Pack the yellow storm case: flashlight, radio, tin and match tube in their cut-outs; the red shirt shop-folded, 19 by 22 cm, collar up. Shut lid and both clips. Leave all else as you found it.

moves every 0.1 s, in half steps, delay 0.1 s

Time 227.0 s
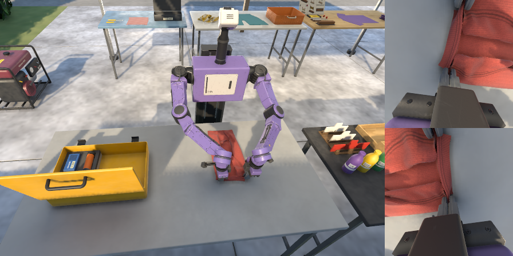C544 R546747406509599509511508401006e490687468 L581747410489599507489492599006e624694482

R493456530494500498500 L497454528492500500500
R495454530494500498500 L497454530492500498500e538498511
R495454530492500500500 L497454528492500498500e534498511
R495456530492500500500 L497456528492500500500
R493456530490500500500e456492504 L497456528492500500500
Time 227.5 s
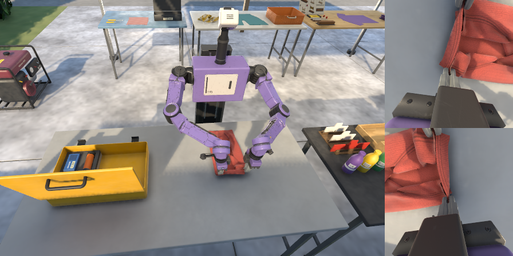C544 R545738412510599504510503401004e479685468 L581738416489599501489498599005e633694485

R493456530490500500500e462492505 L499456530492500500500
R495454530490500500500 L497456532492500498500
R497456530492500500500 L497456532490500500500
R497456532492500498500 L497456532490500498500
R495456532492500498500 L497456532490500500500e526490509
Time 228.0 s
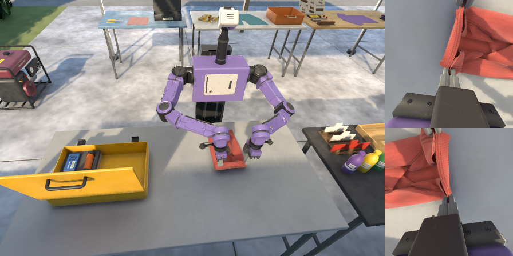C544 R544730417511599497510496401004e470683469 L580729421490599495489504599005e640691487

R495458534492500500500 L497458534492500498500
R493460534490498500500 L497460536492500500500
R495462538490500500500e472486507 L497462536490500498500
R495464540488500500500e470490509 L497464538488500500500
R495466542488500500500 L495468542488500498500
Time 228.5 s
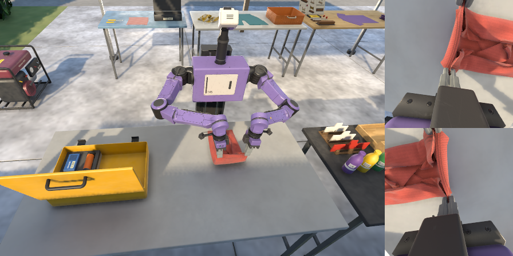C544 R543720425512599490510488401004e463679470 L579720429490599487489512599005e646689489

R493470542486500499500 L496472544488500498500
R495476540488500498500 L497478540488500498500
R495482534490500498500 L497482532490500500500e518498513
R497490522 L499488520492500500500
L500494510
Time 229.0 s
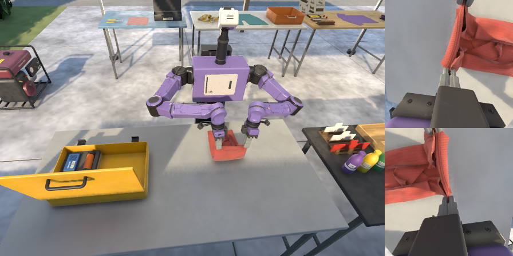C544 R542714434513597480510479403004e457677472 L578714437491597478489521597005e651686492

hold
hold
hold
hold
hold
B494500500
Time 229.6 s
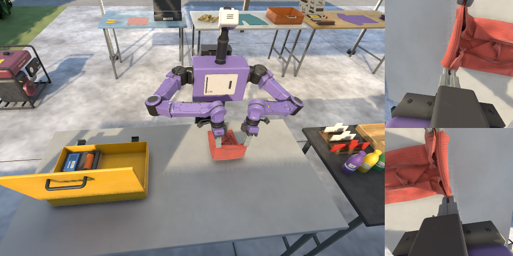C544 R541713435513597480510478403004e456676472 L578713439491597477489522597005e651686493

B481500500
B465500500
B452500500
B445500500
B446500500
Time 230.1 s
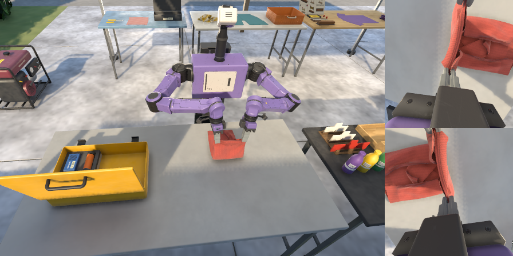C544 R541714443513597480510479403004e455676485 L578714447491597477489522597005e650686505

B453500500
B466500500
B483500500
hold
hold
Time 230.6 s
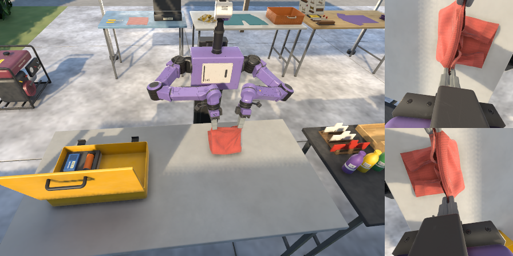C544 R539713469513597479510478403004e453676505 L575713473491597476489523597005e649687526

hold
hold
hold
hold
hold
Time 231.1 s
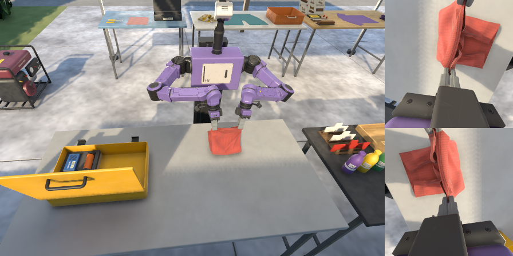C544 R539713468513597480510478403004e453676505 L576713471491597477489522597005e649686525

hold
hold
R500502510496500500500 L498502508496500500500
R497506516492500500500 L497506516492500498500
R497512524488500500500 L497514524490500498500
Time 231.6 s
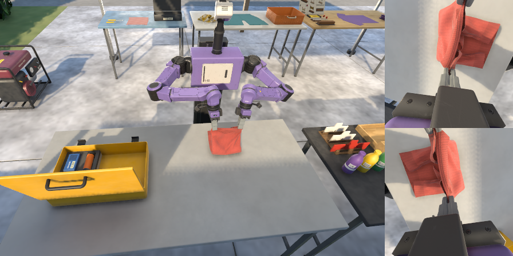C544 R539713468513597479510478403004e453676505 L576713471491597476489523597005e649687525

R495516530486500499500 L497518530486500498500
R495518534484500499500 L497520532486500498500
R495520534484500499500 L495520532484500497500
R495522532484500499500e482520513 L497522532486500498500e511522518
R497522532484500499500 L495522532484500497500
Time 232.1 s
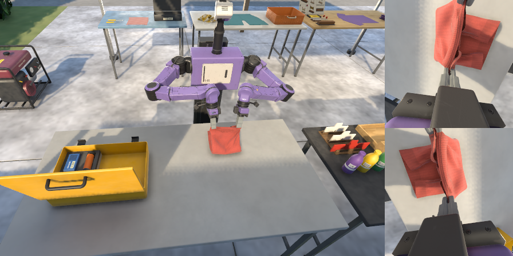C544 R538716473514595471510469405004e449678507 L575716477493595468489531595005e652689529

R495524532486500498500 L497524530486500498500
R497524530486500498500 L497524530484500497500
R495526530484500497500 L497526528484500499500
R495528528484500499500 L497528528484500499500
R495530526484500499500 L497530526484500499500
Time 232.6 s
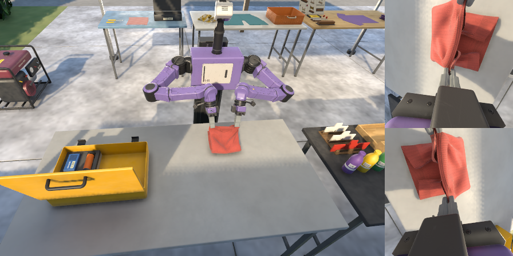C544 R537722480515590460509458410004e446682510 L574722484494590457490542590005e654693533

R497530524484500499500 L495532526484500497500e503528520
R497532524482500499500 L497532522484500497500
R497532522482500497500e492532514 L497532522482500497500
R495534522482500497500 L497532520482500497500
R495534520482500497500 L497532520482500497500
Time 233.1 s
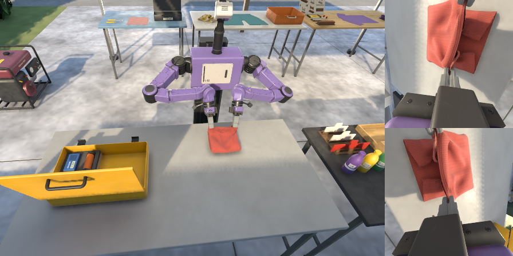C544 R536728485516585450509448415004e444686512 L573728488495585448491552585005e656699537

R495532518480500499500 L497532518480500497500
R497532518480500499500 L497532518480500497500
R498530514482500499500 L498530514482500497500
R498524512484500497500 L500524512486500498500
R498516506 L500516508490500500500
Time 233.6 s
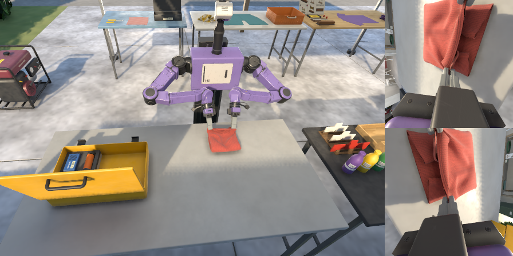C544 R536735489517577438508436423004e443692515 L573735492496576436492564576004e657703542

R498508504
hold
hold
R500500500
hold
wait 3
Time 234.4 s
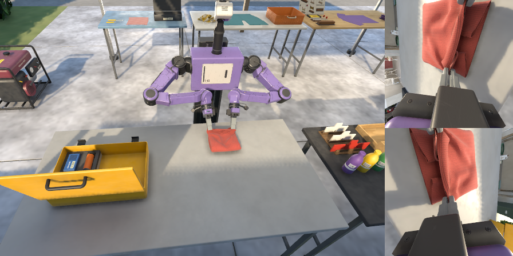C544 R535738490518574435508433426004e443693516 L572737493496574432492567574004e657704543

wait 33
Re500502506 L500502500e498502506
Re500498506 Le498496508
R500502500e500492506 Le500488508
Re500484506 Le500480508
Re500478506 Le500472508
Re502472506 Le500466510
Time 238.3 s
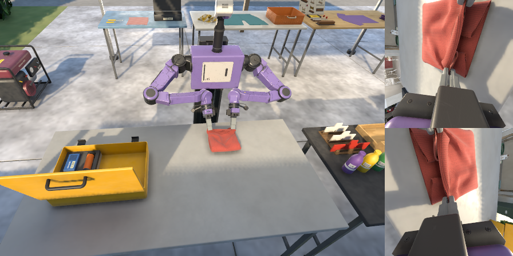C544 R536738490517574435508433426004e443692516 L572738493497574432492567574004e657702544

Re502468506 Le500462510
Re502466506 Le500460510
Re504464506 Le498460508
Re504466506 Le498460508
Re504464506 Le496460506
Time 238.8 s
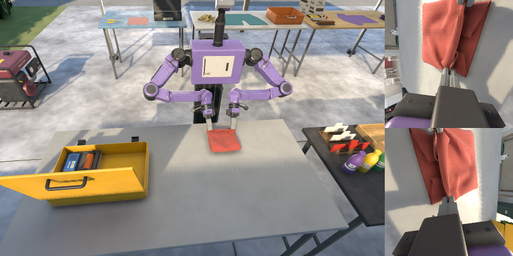C544 R536738490517574435508433426004e443686518 L572738493497574432492567574004e657695546

Re504464506 Le496458506
Re506464506 Le496458506
Re506464506 Le494460506
R498498500e506468504 Le494466504
Re504474504 Le496470504
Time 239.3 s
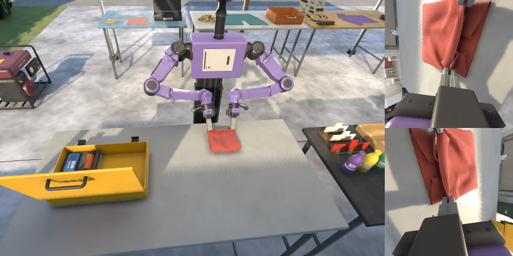C544 R536738490517574435508433426004e444678519 L572738493497574432492567574004e656686547

Re504480502 L500498500e496478502
Le498482502
hold
hold
hold
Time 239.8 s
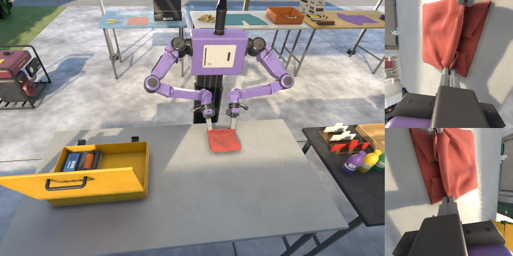C544 R535738490518574435508433426004e445674519 L572738493496574432492567574004e655681548

hold
L502498500
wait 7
R500502504 L500502502
R500504506498500502500 L500504506
R500508510496500502500 L500508510498498498500
R498512512494500500500 L500510512496498498500
R498514514494500500500 L498514512494500500500
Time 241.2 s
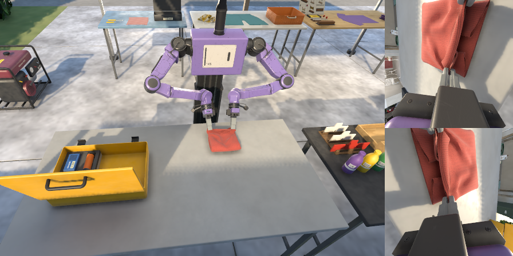C544 R536738491517573434508432427004e446674520 L572738494497574432492567574004e655681548

R498514512494500500500 L498514512494500500500
R498512510494500500500 L500512512494500500500
R500510508 L500510510
R500506506
hold
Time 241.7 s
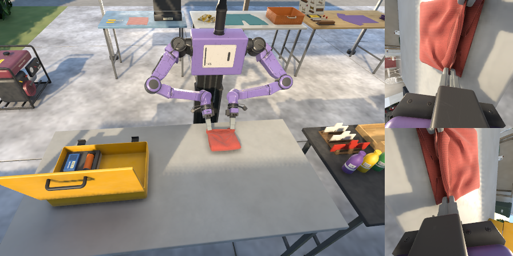C544 R535741493517571431508430429004e446677521 L572741496497571430492570571004e654683549

hold
hold
R500496498500500500510 L502498498498500500510
R500494496500500500513 L502494496498500500513
R500492494 L500492494
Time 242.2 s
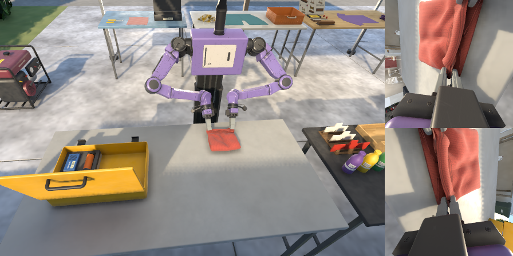C544 R535741493518571431508429430017e446677521 L572741496497570429492571570017e654683549

R500492494500500500509 L500492492500500500509
R500492492 L500492492
R500494492 L500492492
R500496494
R500496498 L500494498
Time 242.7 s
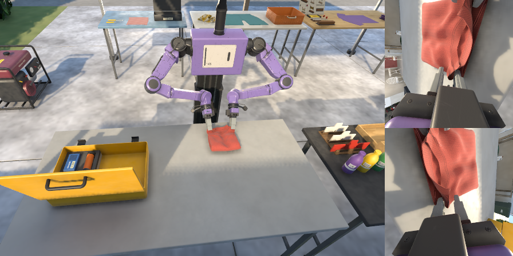C544 R535740492518571431508429430026e446676520 L572740495497570429492571570026e654682549

R498486508 L500488508
R495474518 L501476518
R493460530 L501460530
R491450536500500500503e482498513 L503450536502500500503
R491450528508500500500 L503448528508500500500
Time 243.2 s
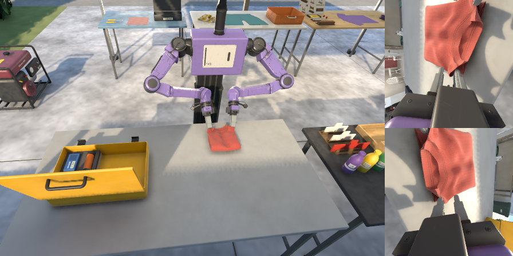C544 R535736494518571431508430430026e445675521 L572736497497570429492571570026e655682549

R491456516518500503507 L505456516518500501505e510490502
R494464500526500503500 L506464502526500503500
R496468490532500503504 L506470492532500503504
R499470486536500503500 L506470488536500503500
R499470486536500503505 L506470488538500503505
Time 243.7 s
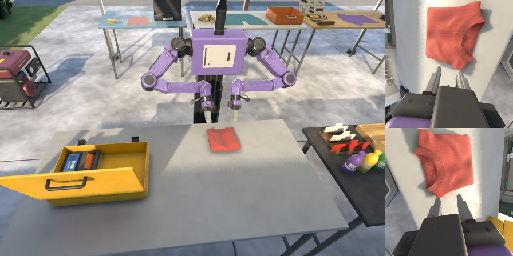C544 R533727496516580443509441420038e441671521 L574726500496580441491559580038e658679549

R498470488536500503500 L506470488538500503500
R496470488536500503505 L506470488536500503505e499474476
R496468488538500505500e503468484 L506468488536500503500e497476476
R496468488538500505504e507472484 L506468488536500503504e495476474
R498468488538500503500 L506468488538498505500e495474472
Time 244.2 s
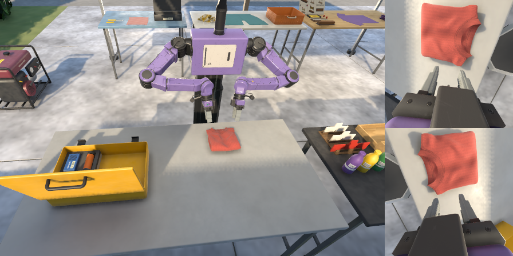C544 R532720494514593466510464407052e441663517 L575720498494593464490535593052e658673544

R498468488536500503505 L506468490538500505505e493474472
R498466488536500503500 L506466490538500505500e491474472
R496466490536500503500 L506468490536500503503e489474470
R496470490532500503500 L506470492532500503500e489478474
R498476494526500503500 L504478494524500503500
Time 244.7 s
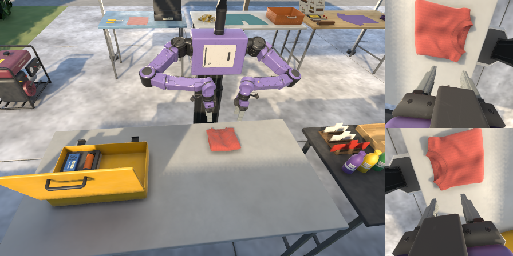C544 R532713491511599492511490401057e443657513 L576713495491599490489509599060e657667538

R500486496516500503500 L502486496516500503500
R500494500508500500503 L500492498
hold
hold
hold
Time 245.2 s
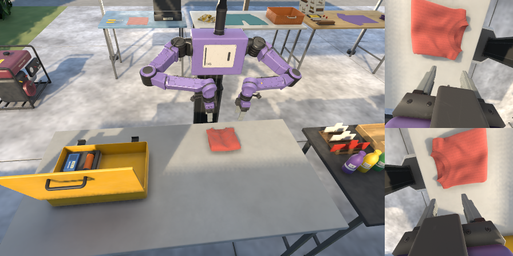C544 R532711490510599501511500401060e445655511 L577711495490599499489500599060e656665535

hold
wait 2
R504514502498500502500 L496514504498500498500
R508530506496500502504 L490530506496500498504
R514550510492500502500 L484552509492500496500
R517564515490500502503e516536501 L480566509490500496503e484538507
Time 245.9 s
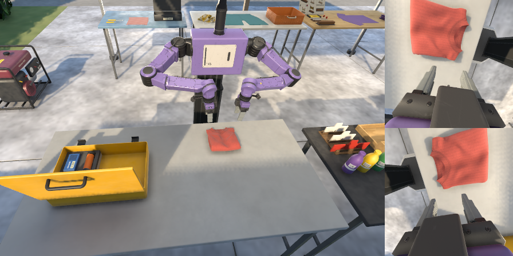C544 R532713491510600500511499401064e445656511 L576712495490600498489501599064e655666535

R519574517490500504500e520542503 L476576511490500496500e480544507
R521578519490500504500e524546503 L474578513490500496500e476548509
R519578517490502504500e524542503 L476580513490500496500e478544509
R517578517490500502500e522542505 L478578511490500496500e478542511
R512578510492500502500e518540509 L486580507492500496500e482538513
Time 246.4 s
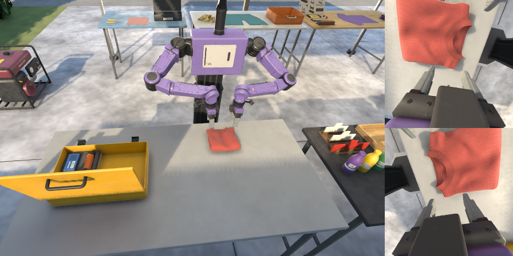C544 R536728494507599493511492401067e450664511 L571728497494599492489508599067e651674537

R506578504494500500503e514538512 L492580504494500498503e485534515
R502570502e510532512 L498572502e489528516
R500556500e506526510 L500558502
R500534500 L500534502
hold
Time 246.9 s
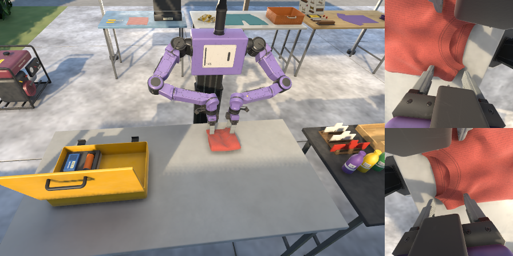C544 R538743495507599490511489401070e453671513 L570744498496599488489511599070e648681540

R500504502500500500497
L500500500500500500497
L500500500500500500509
hold
hold
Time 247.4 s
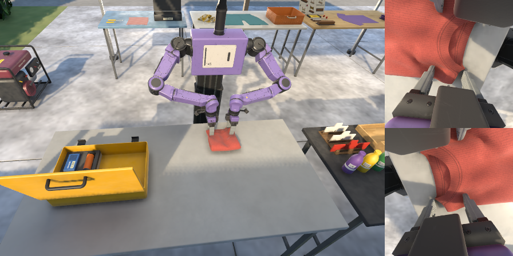C544 R537745495507599489511489401067e453672514 L570746498496599488489512599067e648682540

hold
R500500500500500500503
hold
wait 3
R500502500 L500502500
R500504500 L500506500
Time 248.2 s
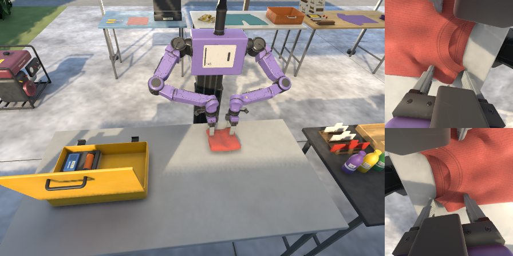C544 R537745495507599489511489401070e453672514 L570746498496599488489512599069e648682540

R500508500 L500508500
R500508498 L500508500
R500508498 L500508498
R500508498 L500508498
R500508500
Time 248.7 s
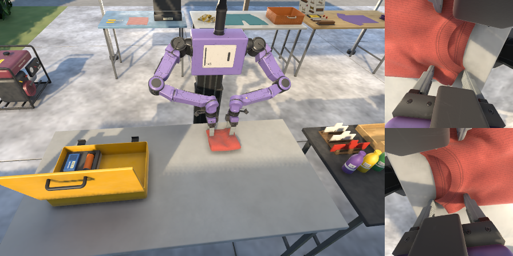C544 R537747495507599489511489401070e453673514 L570747498496599488489512599069e647682540

R500508498500500500494 L500506498500500500493
R500508496498500500500 L500506496498500500500
R502506492496500500492 L500506494498500500495
R502506488494500500500 L500506492496500500500
R502506488494500498492 L500506490496500500494
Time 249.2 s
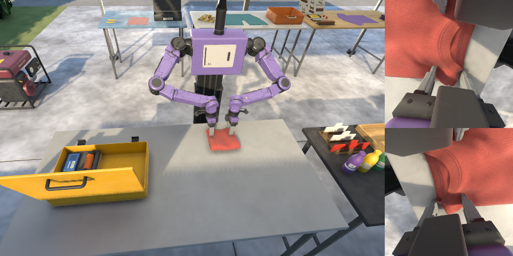C544 R537747495507599489511488401059e453673514 L569747498496599487489513599058e647682540

R502506486494500498500 L500506488
R502504488494500498495 L500506488496500500495
R503504484 L503506484494500500500
R503504484494502498494 L502506486492500500493
R503506484492502498500 L502504486492500500500
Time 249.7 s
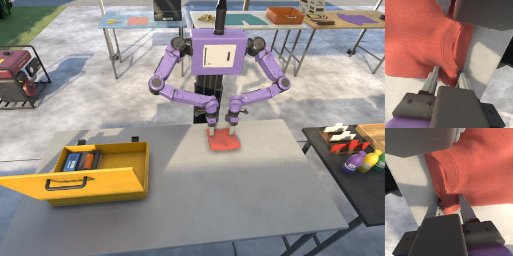C544 R538747493507599485511485402041e453673514 L570747496496599484490516598041e647682540

R502504488492500498494 L502504488492500500495
R502506488490500500500 L501506486492500500500
R502504488490500500495 L500506488490500500494
R502504486488500500500 L502506486488500500500
R500504488488500498493 L502506488488500500494
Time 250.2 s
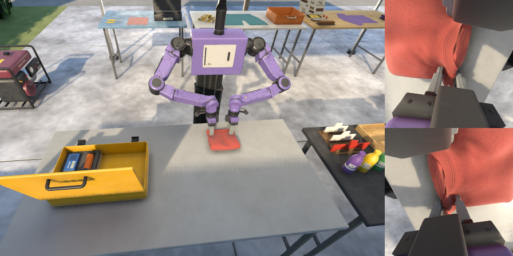C544 R538747492507598480511479403031e453673514 L570747495497598478490521597031e647682540

R501506486486500498500 L502506486488498500500
R500504488488500498495 L501504486488498500494
R501504486490500498500 L501504484490500500500
R502502486496500498494 L501502486494500500493
R502502486 L502502488
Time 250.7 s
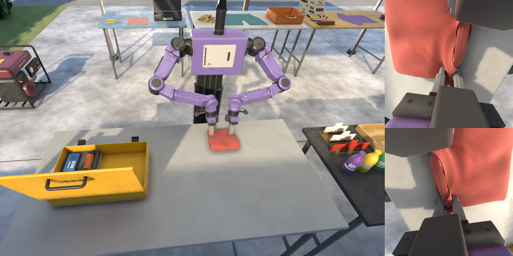C544 R538747490509596472510471405015e453673514 L570747493497596471490529595015e648682541

R500502490500500500494 L500502490500500500494
R500502492 L502504492
R500502494500500500495 L500504492500500500496
R500504494
hold
